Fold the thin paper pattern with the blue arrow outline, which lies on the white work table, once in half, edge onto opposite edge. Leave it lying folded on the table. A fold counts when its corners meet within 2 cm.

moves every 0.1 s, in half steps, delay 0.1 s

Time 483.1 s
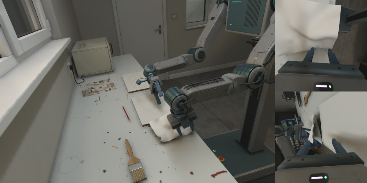C527 R517622462520550416489587549076e590587543 L540634405525595519595472516047e611581428

hold
L503506501
hold
hold
hold
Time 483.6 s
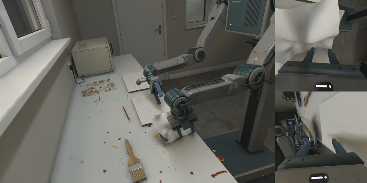C527 R517622462520550416489587549076e590587543 L540636405525595519595472515047e611582428

hold
hold
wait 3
L503494505499498498500
L503490510499496498500
L500484513499492498500
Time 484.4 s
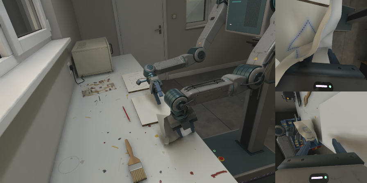C527 R517622462520550416489587549076e590587543 L540635405526595519594471516047e611582428

L500480516498488501500
L500476516497486504500
L500474516498488508500
L501472511498492513500
L504472507496494518500
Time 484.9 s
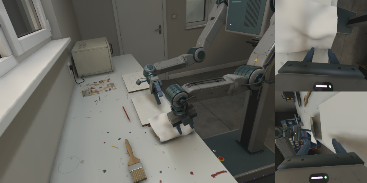C527 R517622462520550416489587549076e590587543 L540632408522596519594474524047e612584429

L505470502495498523500
L507468501494500526500
L506470499494500526500
L505474497493500524500
L504482500495500516500
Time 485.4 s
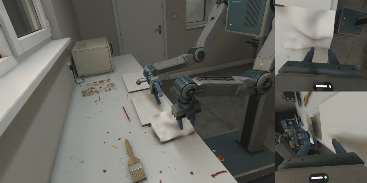C527 R517622462520550416489587549076e590587543 L540627408506599515596490526047e621590428

hold
L501494502500500504500
L501496502
hold
hold
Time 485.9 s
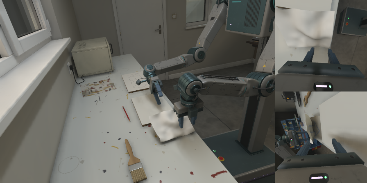C527 R517622462520550416489587549076e590587543 L540625407500599514597496526047e624592427

hold
hold
hold
hold
L510492506504484503503
L518488508507468505508
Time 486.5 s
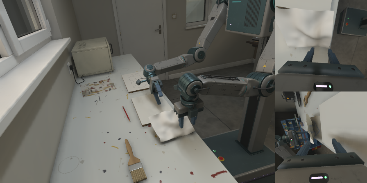C527 R517622462520550416489587549076e590587543 L541625407499599515596497527047e625592427

L530484513512450514500
L539482518516438521514
L542484523516430530500
L541488525516428534506
L539496531512430543500
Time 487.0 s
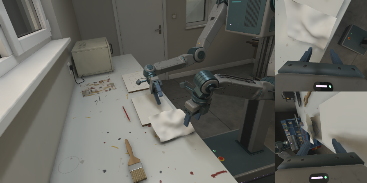C527 R517622462520550416489587549076e590587543 L547623410477595519577506564067e643599422

L539502534509434550505
L536508537501440556500
L533510539494444560503
L522514536483448561500
L509518534475452563500
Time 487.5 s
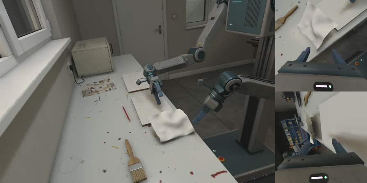C527 R517622462520550416489587549076e590587543 L553625416442581504541526587075e668606426

L489524526464458563500
L473526521458462557500
L451520515464474542500
L436512507474484528500
L434504499485492515500
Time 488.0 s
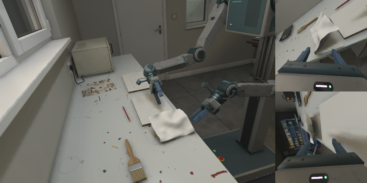C527 R517622462520550416489587549076e590586543 L548629420419549469502555584075e680614457

L444502494
L466498496
L483496498498500501500
hold
hold
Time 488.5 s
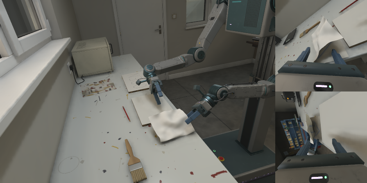C527 R517622462520550416489587549076e590586543 L540630419418546466499557582075e673614458

hold
L501498502
hold
hold
L501498506491502500487
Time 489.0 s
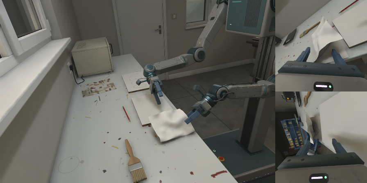C527 R517622462520550416489587549076e590586543 L540630419418546466499558582075e673614458

L501498511485504501484
L501502515480508502500
L500506516480510502480
L499510512488508499500
L501514506500504500497
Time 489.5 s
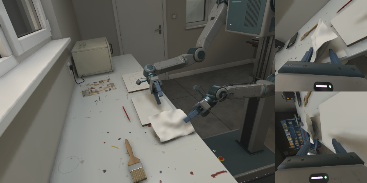C527 R517622462520550416489587549076e590586543 L540631422416542465502566575055e674614461

L501514502513500500500
L502512499522496499500
L503508496530496500500
L504510498531496499500
L504512498533496498500
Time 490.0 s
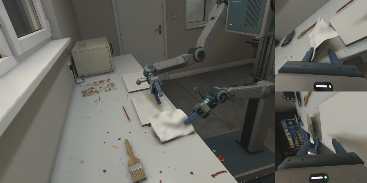C527 R517622462520550416489587549076e590586543 L540633421416545470501557582052e674614459

L504512498531496499500
L502510499522496499500
hold
hold
hold
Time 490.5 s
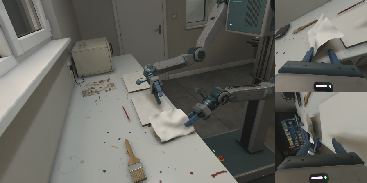C527 R517622462520550416489587549076e590586543 L540634421417550475498542591051e673614455

L501504502501500497500
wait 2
L503510501508500498500
L502514499517500498503
L504516498523498497500
L503518496525498496500
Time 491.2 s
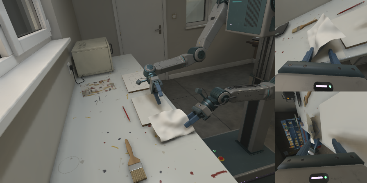C527 R517622462520550416489587549076e590586543 L540635420417551478498537593051e673613452

L504516495525496496500
L504516495521494498500
L505514497514496497500
L504512498
hold
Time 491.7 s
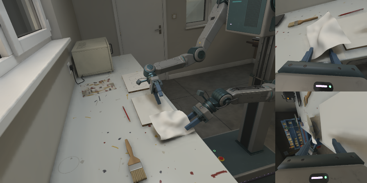C527 R517622462520550416489587549076e590586543 L540636420417554484496523597054e673613448

hold
hold
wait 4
L504514498501498497505
L505516497503498496509
L504516495504496495500
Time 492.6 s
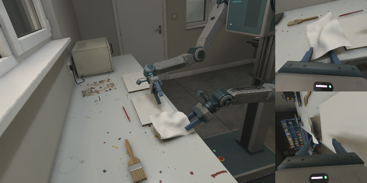C527 R517622462520550416489587549076e590586543 L540636419417554485495521598054e673613448

L505516493504494495500
L505518493504494495500
L505518493504494495500
hold
hold
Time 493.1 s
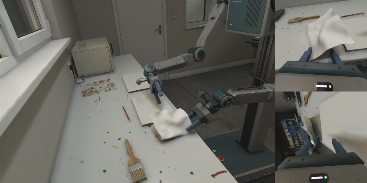C527 R517622463520550416489587549076e590586543 L540636419418555485492515598063e673613447

hold
hold
L504514495495500496497
L504514495495500496509
hold
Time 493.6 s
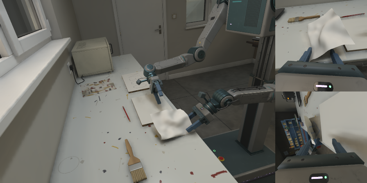C527 R517622463520550416489587549076e590586543 L540637419418555485492514599063e673613447

hold
hold
hold
hold
hold
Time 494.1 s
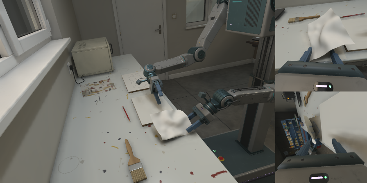C527 R517622462520550416489587549076e590586543 L540637418417554485492515599063e674613447

hold
hold
hold
hold
hold
